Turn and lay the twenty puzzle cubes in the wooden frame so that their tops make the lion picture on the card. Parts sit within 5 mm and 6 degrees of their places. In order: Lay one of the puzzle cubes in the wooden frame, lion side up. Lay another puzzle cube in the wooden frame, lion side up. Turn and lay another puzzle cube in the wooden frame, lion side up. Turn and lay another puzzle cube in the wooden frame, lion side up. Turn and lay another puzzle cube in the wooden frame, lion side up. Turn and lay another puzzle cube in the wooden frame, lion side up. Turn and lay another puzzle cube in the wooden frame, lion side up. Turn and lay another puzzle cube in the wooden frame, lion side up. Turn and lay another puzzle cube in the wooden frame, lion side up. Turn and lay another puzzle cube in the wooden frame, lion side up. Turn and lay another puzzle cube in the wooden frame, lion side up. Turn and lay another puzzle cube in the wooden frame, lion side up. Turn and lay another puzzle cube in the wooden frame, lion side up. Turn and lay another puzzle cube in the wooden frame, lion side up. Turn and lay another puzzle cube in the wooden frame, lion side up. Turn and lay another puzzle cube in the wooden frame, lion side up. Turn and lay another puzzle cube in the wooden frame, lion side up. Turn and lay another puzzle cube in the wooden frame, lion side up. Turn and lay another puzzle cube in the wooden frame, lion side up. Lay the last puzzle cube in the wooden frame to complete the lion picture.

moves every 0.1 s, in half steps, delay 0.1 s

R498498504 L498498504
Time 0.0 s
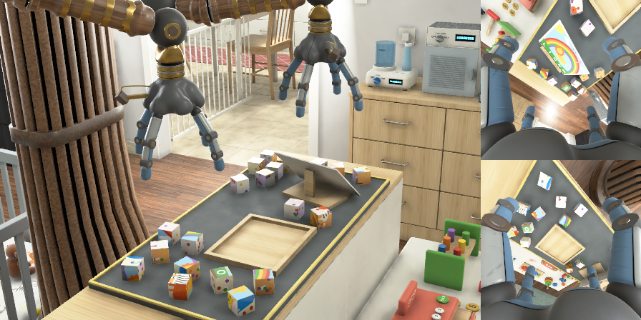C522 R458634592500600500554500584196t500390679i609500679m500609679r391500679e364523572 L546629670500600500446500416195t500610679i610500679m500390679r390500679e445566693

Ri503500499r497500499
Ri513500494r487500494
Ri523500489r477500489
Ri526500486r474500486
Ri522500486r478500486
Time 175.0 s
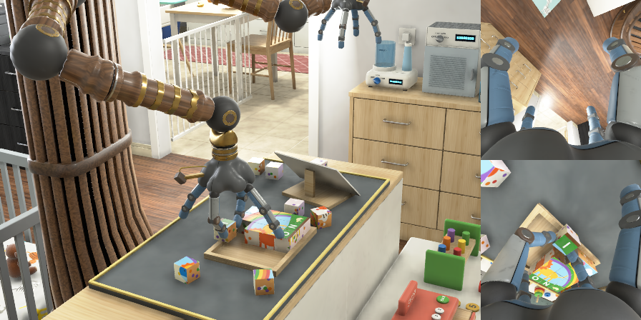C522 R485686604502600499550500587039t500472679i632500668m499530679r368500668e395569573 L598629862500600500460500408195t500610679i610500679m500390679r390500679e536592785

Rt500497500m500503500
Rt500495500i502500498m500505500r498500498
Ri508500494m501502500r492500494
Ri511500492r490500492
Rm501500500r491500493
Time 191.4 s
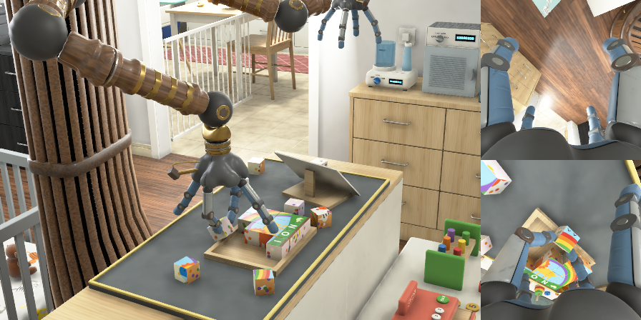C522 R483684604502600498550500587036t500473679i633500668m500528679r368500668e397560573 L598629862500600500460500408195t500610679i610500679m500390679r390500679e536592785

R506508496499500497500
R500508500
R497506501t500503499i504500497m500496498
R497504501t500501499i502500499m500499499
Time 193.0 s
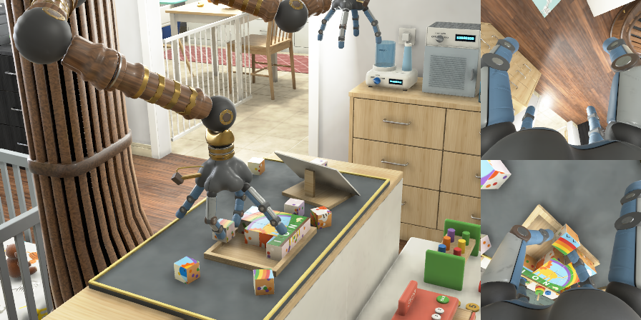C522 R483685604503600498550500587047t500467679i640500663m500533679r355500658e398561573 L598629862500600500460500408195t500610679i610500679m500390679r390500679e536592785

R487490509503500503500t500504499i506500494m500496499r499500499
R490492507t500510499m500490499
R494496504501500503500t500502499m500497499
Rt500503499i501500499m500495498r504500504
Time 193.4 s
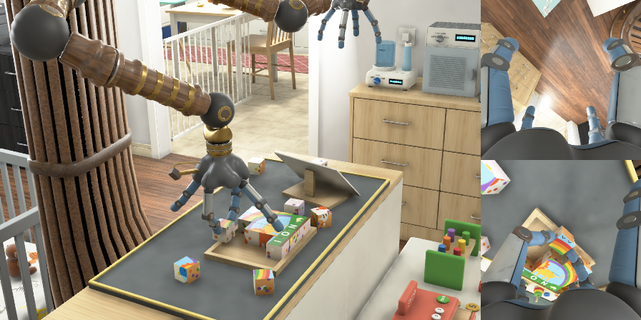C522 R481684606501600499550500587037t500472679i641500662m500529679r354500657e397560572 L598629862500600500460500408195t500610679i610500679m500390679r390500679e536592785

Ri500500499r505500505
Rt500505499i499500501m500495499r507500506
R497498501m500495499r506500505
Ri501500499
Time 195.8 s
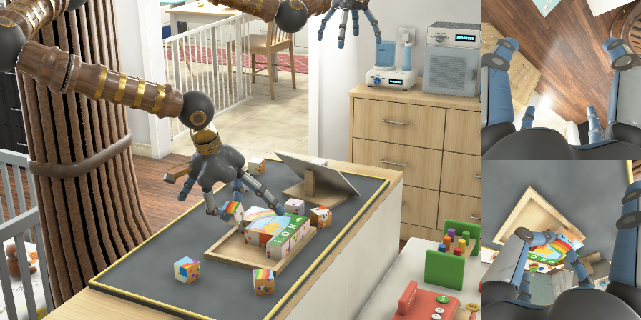C522 R486673606523594526545466583036t500472679i638500665m500528679r368500668e376564572 L598628862500600500460500408195t500610679i610500679m500390679r390500679e537593785

R499502502503500497500
hold
hold
hold
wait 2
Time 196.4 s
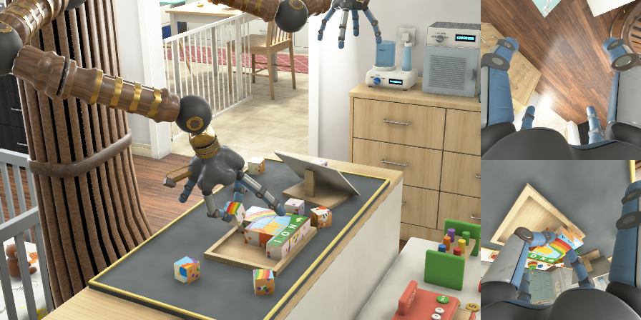C522 R487674605526593528544463582036t500472679i638500665m500528679r368500668e373567573 L598629862500600500460500408195t500610679i610500679m500390679r390500679e536592785

hold
R500508500501500503500
R503516497501498503500
R504522495
R506524496
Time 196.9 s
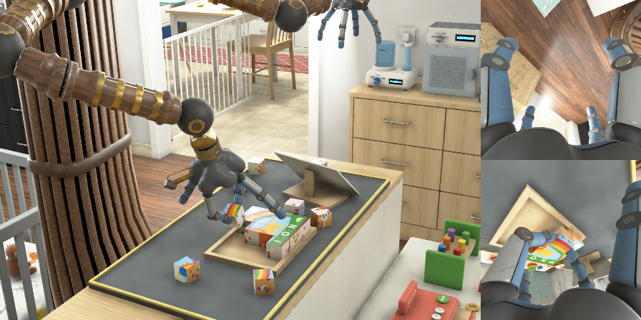C522 R487677605524593529544463582036t500472679i638500665m500528679r368500668e375569573 L598629862500600500460500408195t500610679i610500679m500390679r390500679e536592785

R506522501500500500500
R505518502
R504514502
R502512501
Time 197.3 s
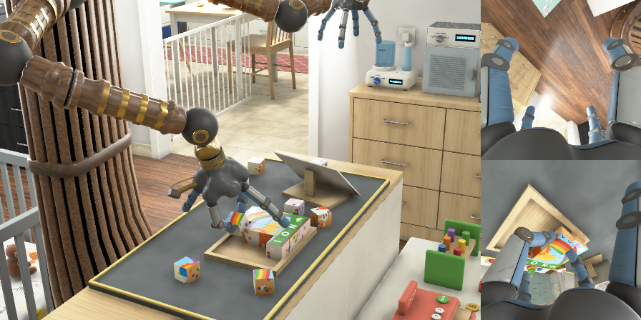C522 R489682605524593529544463582036t500472679i638500665m500528679r368500668e377572574 L598629862500600500460500408195t500610679i610500679m500390679r390500679e536592785

R499510502
R497508501
R497506501
R499504502t500502499m500496499
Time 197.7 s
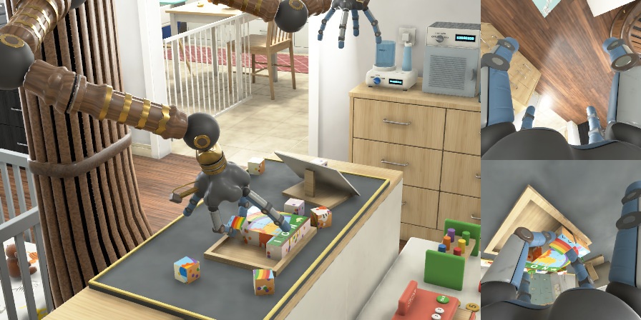C522 R489684605524593529544463582036t500472679i638500665m500528679r368500668e378574574 L598629862500600500460500408195t500610679i610500679m500390679r390500679e536592785

R499502502t500501500m500499500
Rt500499500m500501500
Rt500499500
Rt500498500m500502500
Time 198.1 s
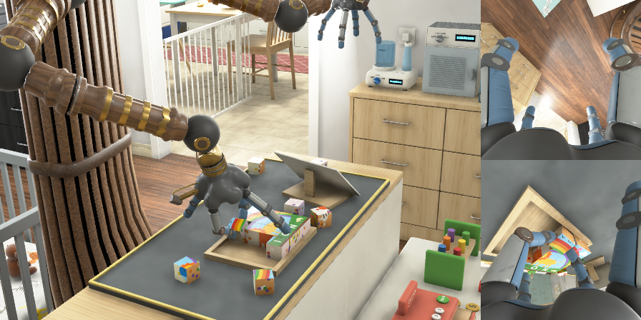C522 R489685605524593529544463582039t500471679i638500665m500529680r368500668e378574574 L598629862500600500460500408195t500610679i610500679m500390679r390500679e536592785

Rt500497500m500503500
Rt500496500i503500498m500504500r495500497
Ri505500495m500503499r491500493
Ri506500495r489500492
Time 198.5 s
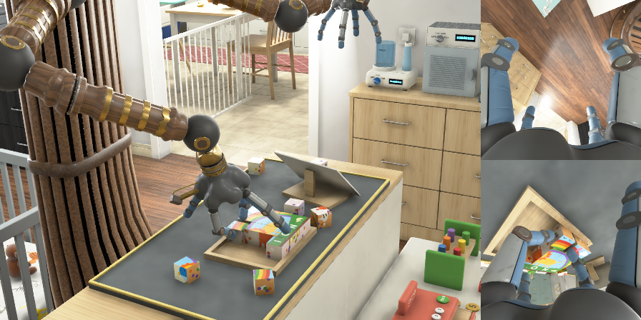C522 R489685605524593529544463582045t500468679i639500664m500532679r366500667e378574574 L598629862500600500460500408195t500610679i610500679m500390679r390500679e536592785

Rr491500493
Ri508500493r494500495
Ri504500496
R500498504r498500498
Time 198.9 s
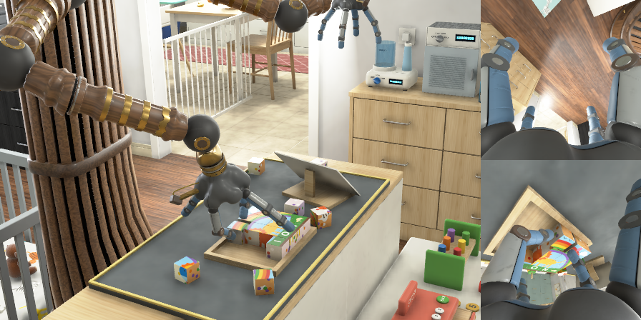C522 R489685605524593529544463582047t500467679i644500660m500533679r356500659e378574574 L598629862500600500460500408195t500610679i610500679m500390679r390500679e536592785

R504498511
R506498516i501500499e521496498
R506498516e521496498
R507498514
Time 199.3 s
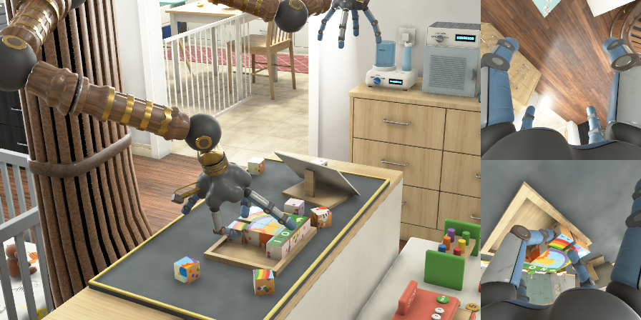C522 R490685607524593529544463582047t500467679i646500658m500533679r354500658e380573574 L598629862500600500460500408195t500610679i610500679m500390679r390500679e536592785

R506498511
R501498507
R498498504
hold
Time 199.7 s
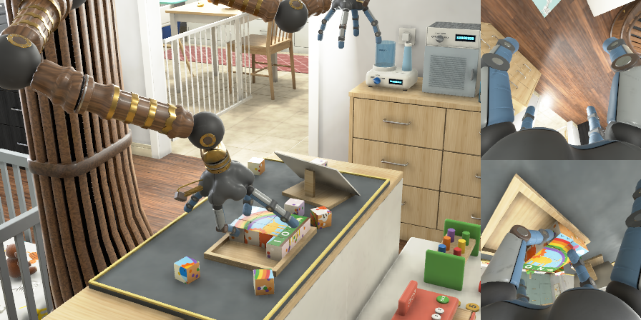C522 R491685609524593529544463582047t500467679i646500657m500533679r354500658e381574574 L598629862500600500460500408195t500610679i610500679m500390679r390500679e536592785

R499498502
Rt500500499
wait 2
R498498499
R497494497
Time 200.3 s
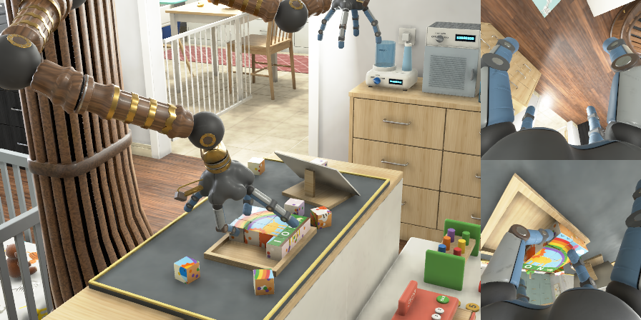C522 R492684609524593529544463582048t500466678i646500657m500533679r354500658e381574574 L598629862500600500460500408195t500610679i610500679m500390679r390500679e536592785

R496474498
R495456498
R485462484497502503500
R473478468492506507500e498468495
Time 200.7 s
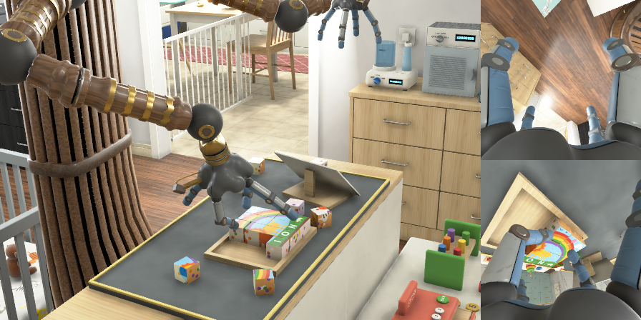C522 R490678607523593528545465582048t500466678i646500657m500533679r354500658e379569573 L598629862500600500460500408195t500610679i610500679m500390679r390500679e536592785

R456490441488510512500e492458494
R438496417484514515500e485454495
R428498406483516519500e482452496
R427498404480518520500e490460498
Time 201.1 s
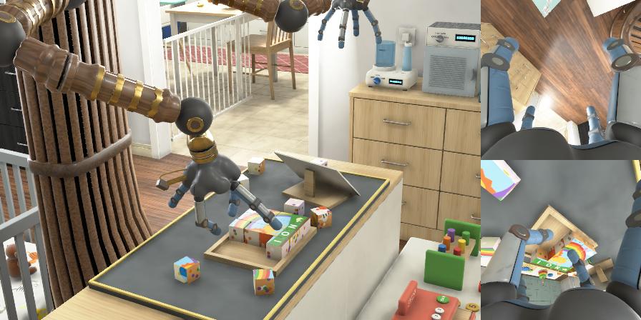C522 R478677590515598515556479580048t500466678i646500657m500534679r354500658e374559572 L598629862500600500460500408195t500610679i610500679m500390679r390500679e536592785

R429504404479516521500e501468498
R433514411482516520500e505474498
R450516431486512516500
R467516457491508511500
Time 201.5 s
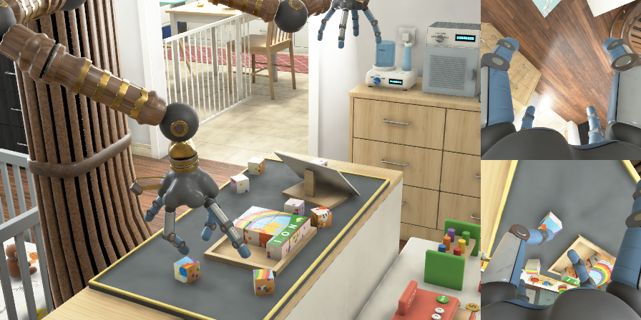C522 R463680571503600502566496575048t500466678i646500657m500534679r354500658e372554572 L597629862500600500460500408195t500610679i610500679m500390679r390500679e537593785

R482508481
hold
hold
R499498502
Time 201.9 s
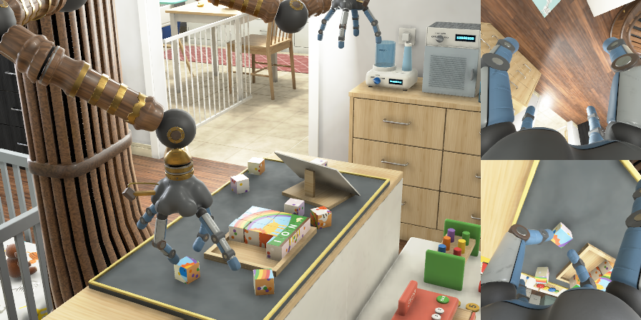C522 R461681568500600500568499573048t500466678i646500657m500534679r354500658e373554572 L597629862500600500460500408195t500610679i610500679m500390679r390500679e537593785

hold
hold
R501498503
hold
hold
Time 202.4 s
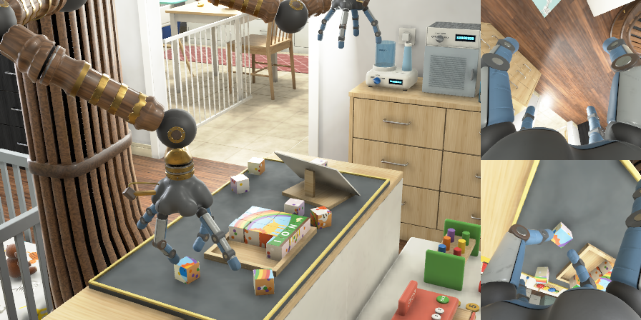C522 R462681568500600500568500574048t500466678i646500657m500534679r354500658e373554572 L598629862500600500460500408195t500610679i610500679m500390679r390500679e537593785

hold
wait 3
R497514501499496502500
R497530501499494502500
R499530502
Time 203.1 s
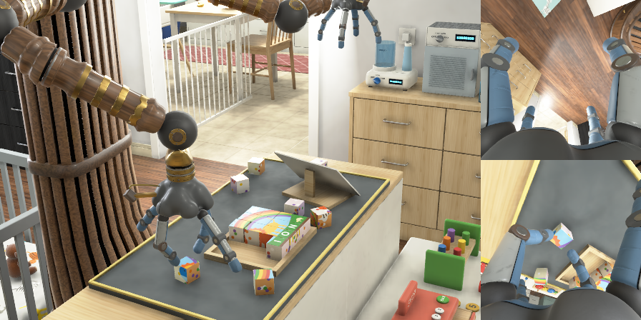C522 R461684568499600500566500575048t500466678i646500657m500534679r354500658e374556572 L597629862500600500460500408195t500610679i610500679m500390679r390500679e537593785

R500522500t500502500m500498500
R499512502t500507500m500492500
R497504501t500511500m500488500
R497500501t500501500m500498499
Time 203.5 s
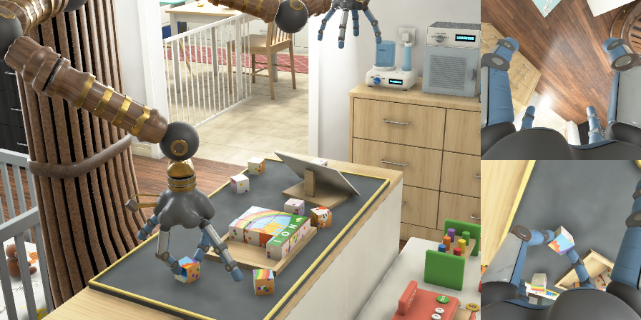C522 R462688568499600500566500575037t500472679i646500657m500529679r354500658e375559572 L598629862500600500460500408195t500610679i610500679m500390679r390500679e537593785

Rt500501499i495500504m500496498r505500504
Ri493500506r506500505
Rt500505499i492500506m500493498r507500506
R499492502i493500505r506500505e509496500
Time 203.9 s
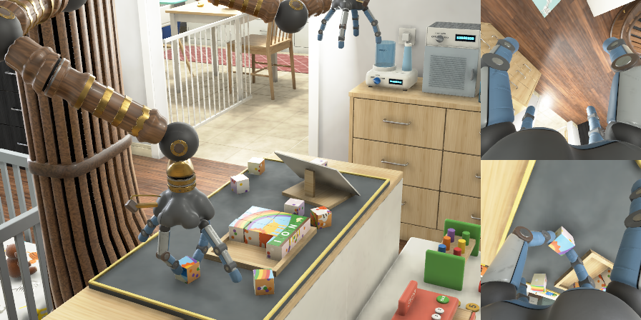C522 R462688568499600500566500575037t500472679i640500662m500528679r360500662e375559572 L598629862500600500460500408195t500610679i610500679m500390679r390500679e537593785

R497468501i493500505r506500505e503476499
R499442502500502500500r506500505e501460498
R504430506499514502500i496500503r505500503
R513432510497530503500
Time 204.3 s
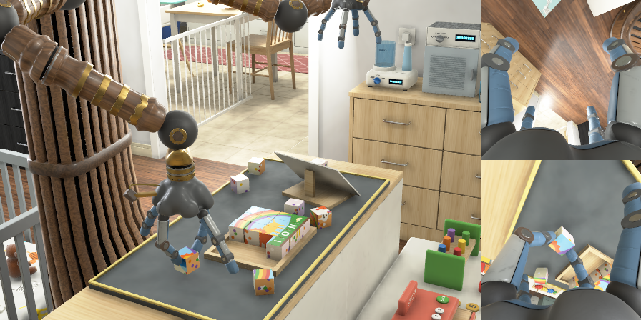C522 R462678568499600500569501572036t500472679i633500667m500528679r366500668e374551572 L597629862500600500460500408195t500610679i610500679m500390679r390500679e536592785

R527458514496554505500e518516499 Le500498500
R537486519497574507500e540544498
R541502521498584510500e564538498
R541500521497588512500e572526500
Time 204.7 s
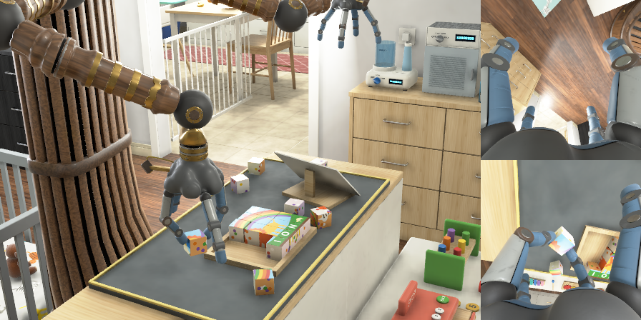C522 R468672571494600498593506537036t500472679i632500668m500528679r368500668e377554572 L597629862500600500460500408195t500610679i610500679m500390679r390500679e536592785

R540500523499590513500e567524502
R541496521500588511500e562524504
R540498518502586510500e555522505
R540498518505588509500e548524506
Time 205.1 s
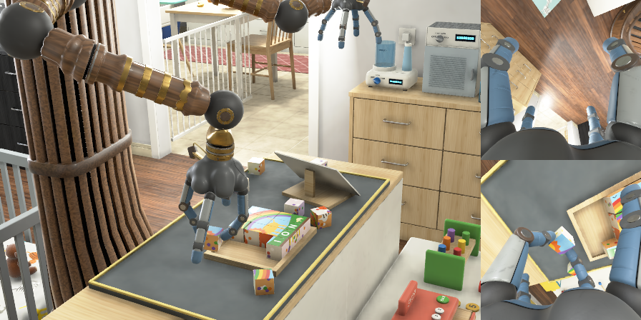C522 R478673576486599507591516462036t500472679i632500668m500528679r368500668e392559572 L598629862500600500460500409195t500610679i610500679m500390679r390500679e536592785

R538498517507588510500e541530507
R538498517507588508500e530530507
R537500519510588507500e519528506
R536500518511588505500e506528505
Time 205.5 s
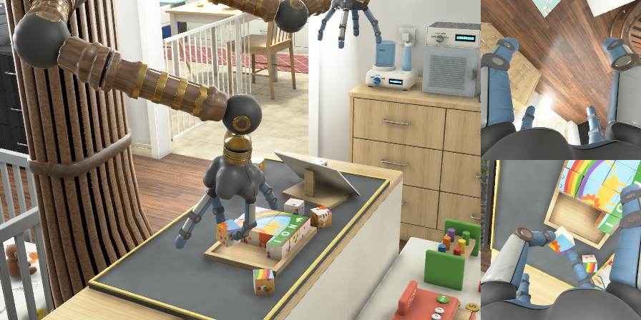C522 R487673580489597522546525415036t500472679i632500668m500528679r368500668e398565573 L598629862500600500460500408195t500610679i610500679m500390679r390500679e536592785

R534498517510588502500e492526503
R533498519511588500500e479524502
R531500518511586496500e471524500
R529504519511580496500e469522501
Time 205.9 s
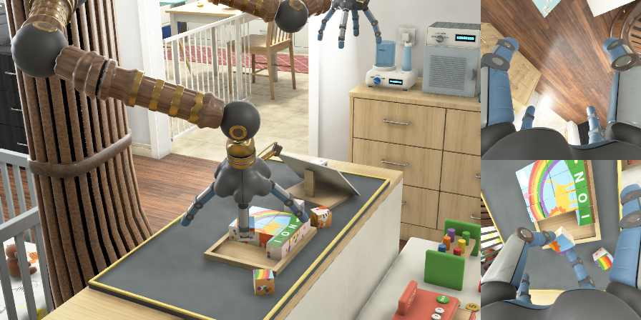C522 R496673584506595532483533407036t500472679i632500668m500528679r368500668e394569573 L598629862500600500460500408195t500610679i610500679m500390679r390500679e536592785

R521504516509562495500e473516501
R515504511504540495500
R506502505502520496500
hold
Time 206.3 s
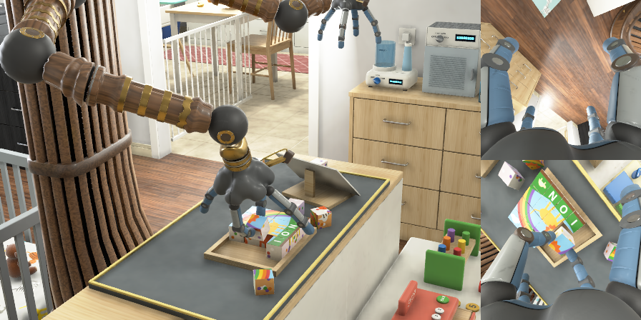C522 R500674586519593532453537420036t500472679i632500668m500528679r368500668e389571573 L597629862500600500460500408195t500610679i610500679m500390679r390500679e536592785

hold
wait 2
R497498503500500500500
hold
hold
